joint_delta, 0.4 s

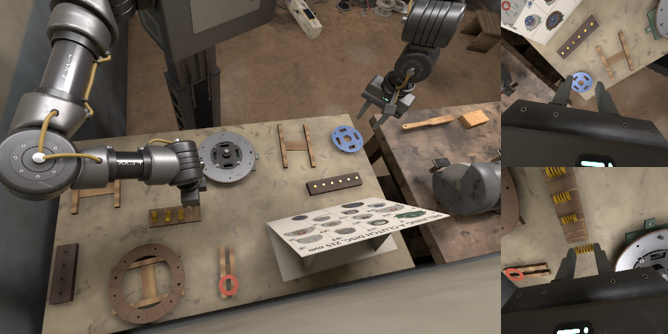R joints 82 45 -118 119 -62 -21 99, 385 -303 100, 0 0 -100, -88 47 0, 33. L joints 110 23 -116 97 -70 16 -95, 549 199 310, 0 0 -100, -97 -22 0, 43. Torso joints 914. Base. Camera 672 -391 878, -31 34 -89, 61 79 9

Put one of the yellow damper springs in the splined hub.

R499352492633429441779467 L500500500501500499501500 B500500500
